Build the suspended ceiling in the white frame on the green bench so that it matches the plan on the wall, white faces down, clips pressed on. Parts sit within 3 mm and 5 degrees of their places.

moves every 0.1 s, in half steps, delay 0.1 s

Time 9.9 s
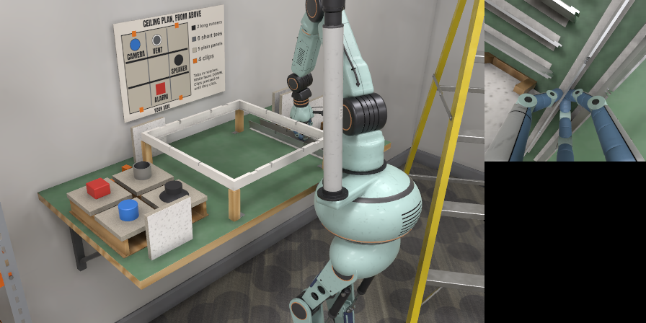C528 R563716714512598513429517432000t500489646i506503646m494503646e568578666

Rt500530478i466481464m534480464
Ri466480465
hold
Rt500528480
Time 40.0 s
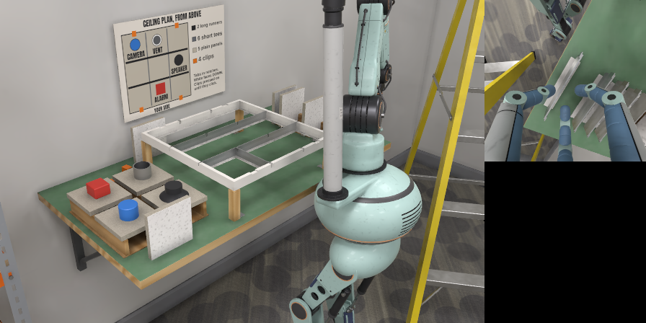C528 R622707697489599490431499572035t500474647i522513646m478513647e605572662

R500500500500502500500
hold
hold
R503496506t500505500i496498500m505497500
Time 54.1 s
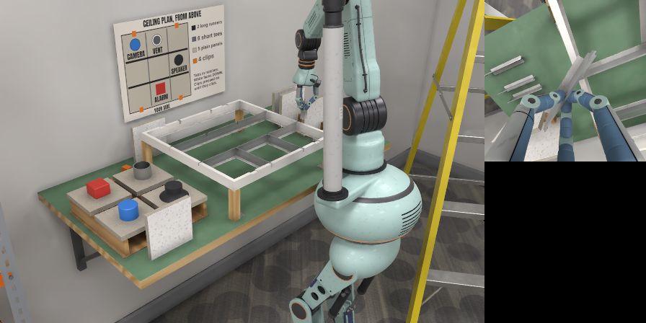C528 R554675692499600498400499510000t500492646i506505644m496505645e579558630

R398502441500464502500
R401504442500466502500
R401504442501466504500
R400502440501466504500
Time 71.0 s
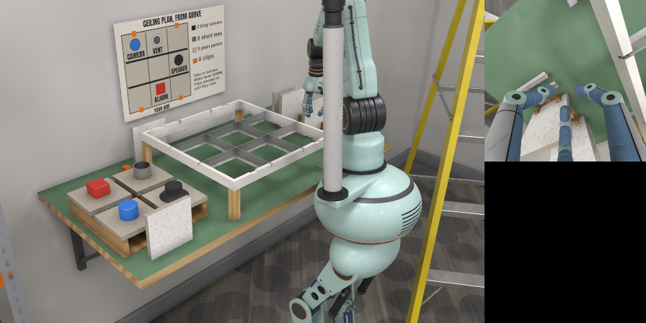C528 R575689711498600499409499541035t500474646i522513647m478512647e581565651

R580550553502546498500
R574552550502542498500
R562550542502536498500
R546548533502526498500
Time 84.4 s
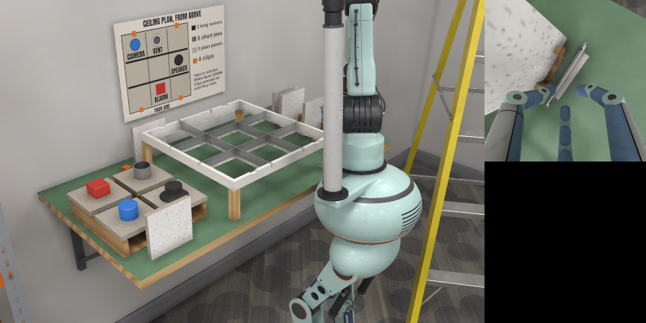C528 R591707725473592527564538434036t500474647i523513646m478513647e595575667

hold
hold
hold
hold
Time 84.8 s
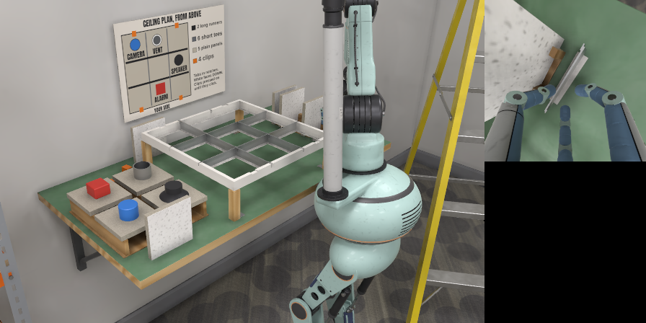C528 R591709726473592528564538433036t500474647i523513646m478513647e595575668

R501502504t500505500i496498500m505497500
R500506510
R496518513t500505500i496498500m505497500
R492528512t500505500i496498500m505497500
R492528512t500505500i496498500m505497500
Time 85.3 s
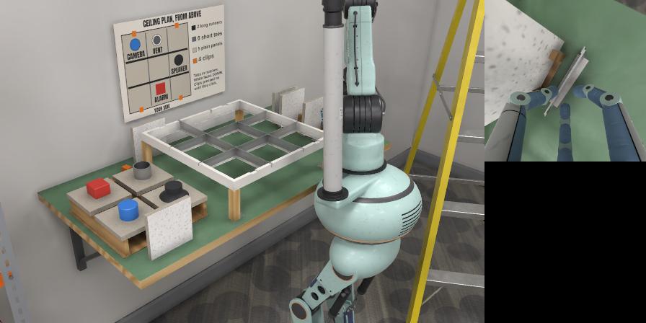C528 R590712728473592527564538433025t500480647i519511646m483510647e595578671

R493524507t500505500i496498500m505497500
R495516505500500500500t500505500i496497500m506497499
R496508503t500499500i496497500m505497499
R498502502t500498500i496497500m505497500
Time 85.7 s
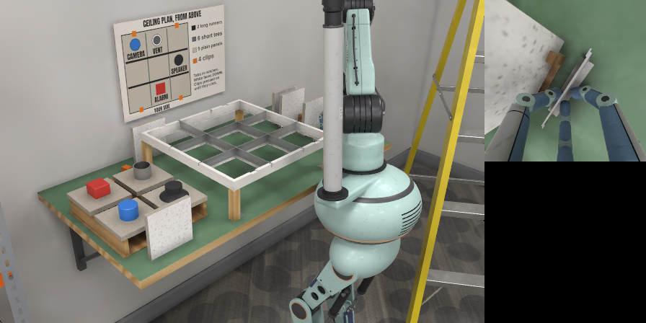C528 R589716729473592527564538433013t500486647i514508647m489506647e595581674

R498500502i496498500m504498500
Ri496498500m504497500
Ri496498500m504497500
Ri496497500
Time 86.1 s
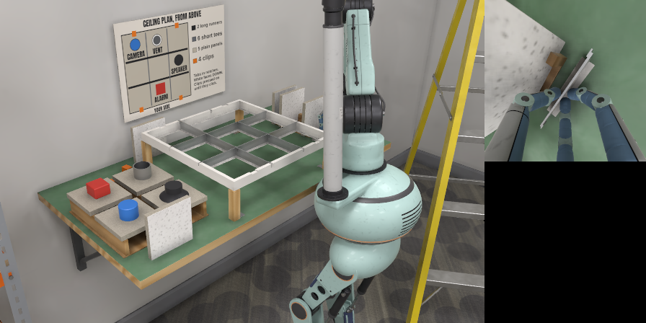C528 R588716729473592527564538433007t500483647i510506647m494504647e594581674

Ri495497500
Ri495497499m502499499
Rt500513494i485492490m516491489
R500496500t500524486i473485476m530484474
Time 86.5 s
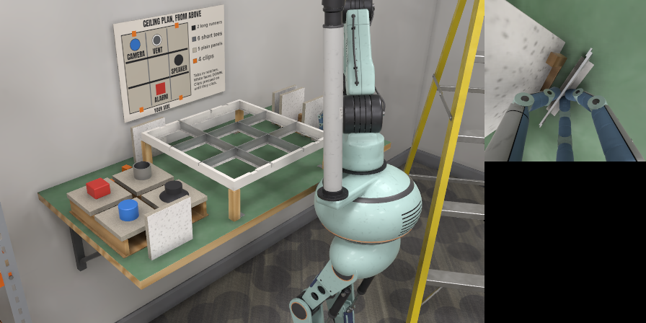C528 R588716729473592527564538433005t500483647i507504648m494502648e594581674

R505476493t500530479i465481463m537480461
R509452484500498498500t500527481i466482465
R501426471501490496500t500527482
R487412462503484493500
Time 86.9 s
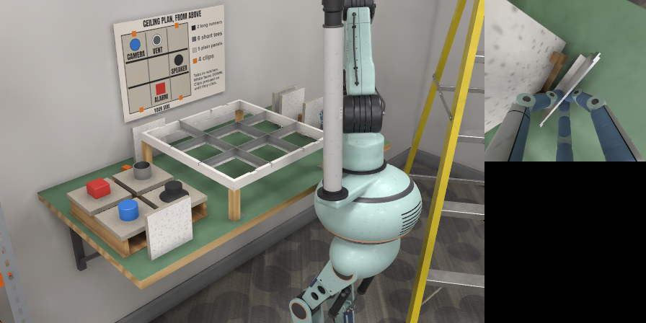C528 R589709727474593527566538435000t500488644i505502645m496500646e594574666

R470404457505478491500
R458402457507472491500
R448408458506468489500
R439418462504466489500
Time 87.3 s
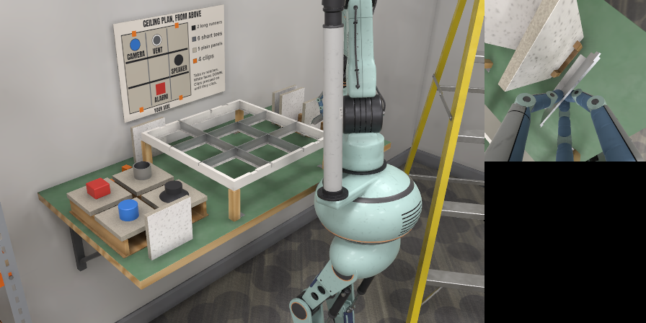C528 R583688718475593527578536449000t500489644i505502645m496501646e588561644

R423436469502464489500
R420458482500464490500
R446480491499476494500
R481494497
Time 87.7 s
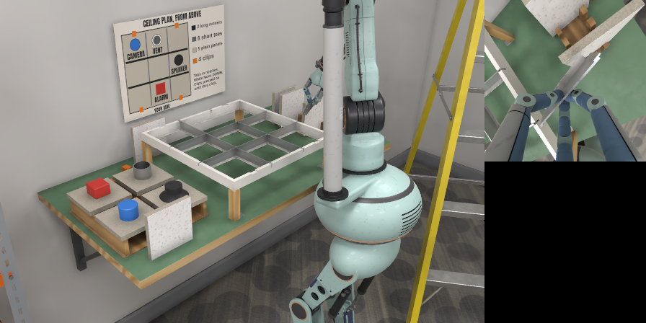C528 R567676712477594523591530472000t500489644i505502645m496501646e584558633

hold
hold
R449494499499480496500
R400490495498460490500
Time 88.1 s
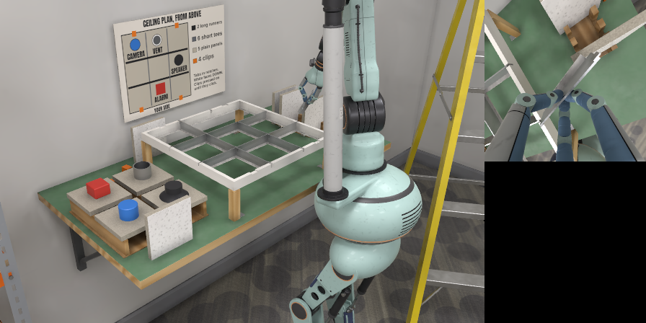C528 R565676712476595522592529474000t500489644i505502645m496501646e583558634

R379490495496454489500
R379490493496454489500
R383490492496454490500
R383490492494454491500
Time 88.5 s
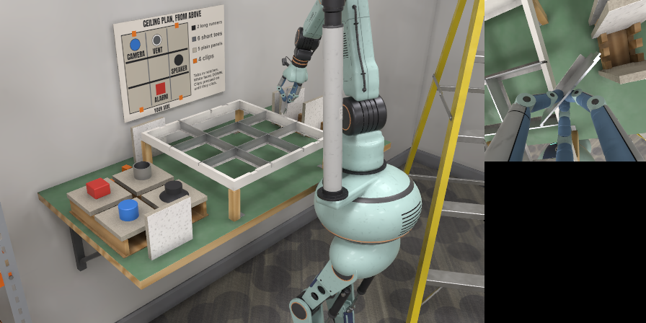C528 R540673710479597512598520506000t500489644i505502645m496501646e576560638

R379492493494454491500
R379494493495456493500
R383494490495456495500
R382496488495456495500
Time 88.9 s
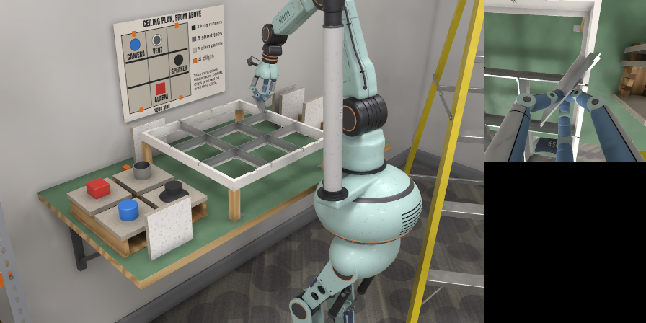C528 R517672707484599503593514534000t500489644i505502645m496501646e567565643

R388500489495460495500
R395508490493464495500
R417520492493470497500
R442530494496478499500
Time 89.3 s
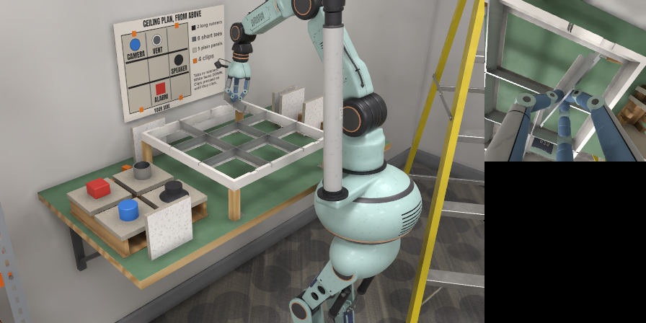C528 R490673704490599494577511563000t500489644i505502645m496501646e550576651

R469534495498488500500
R487532498
R498520500
hold
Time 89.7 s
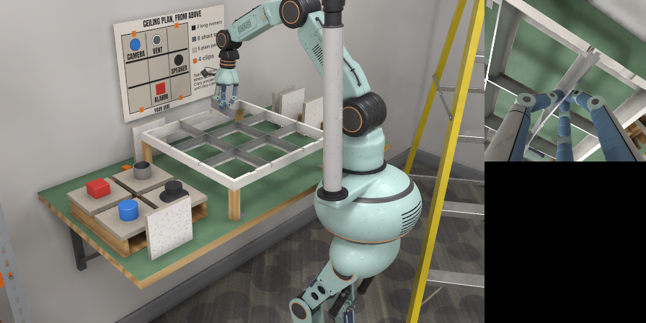C528 R484679703491599492572512568000t500489644i505502645m496501646e546580654

R500500500
hold
hold
hold
R502500500504494487500
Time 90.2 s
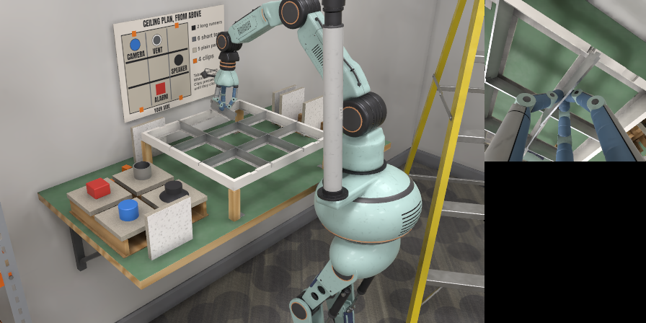C528 R484680703491599492572512568000t500489644i505502645m496501646e546580654

R502502500506490477500
R500502498507490472500
R500502498507490472500
R500506500500494480500
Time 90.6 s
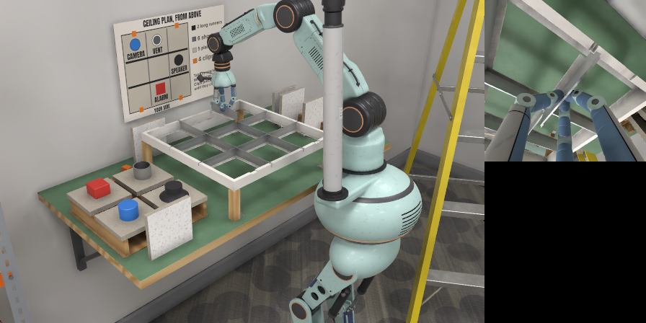C528 R485680703510599497568495574000t500489644i505502645m496501646e540584653

R498510502496498489500
R495508507495500495500
R495506507498500498500
R498508502505500505500
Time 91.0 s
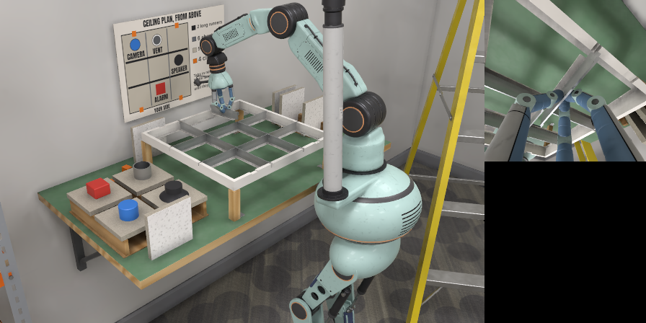C528 R484682704516599495567493574000t500489644i505502645m496501646e537588656

R502512498512500508500
R502516498510500508500
R502522498505500505500
R502522500
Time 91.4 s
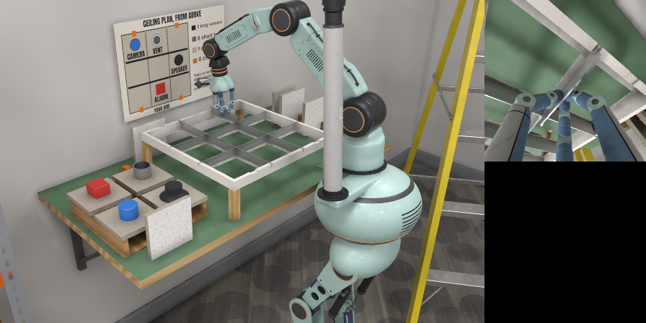C528 R485686703510599501567492574000t500489644i505502645m496501646e539585654

R500520500
R500518500
R500516500
R500516500
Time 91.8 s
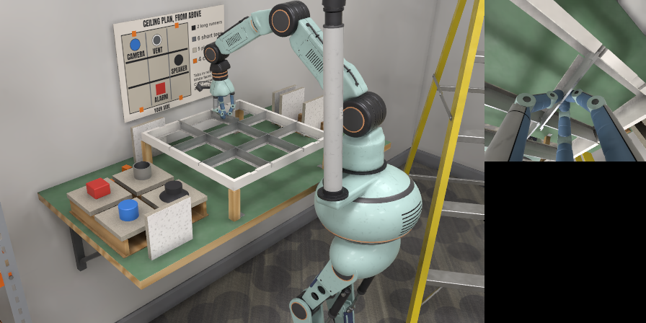C528 R485688703510599501567492574000t500489644i505502645m496501646e538586654

R500514500500500500500
R500514500
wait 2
R500506500
R500496500
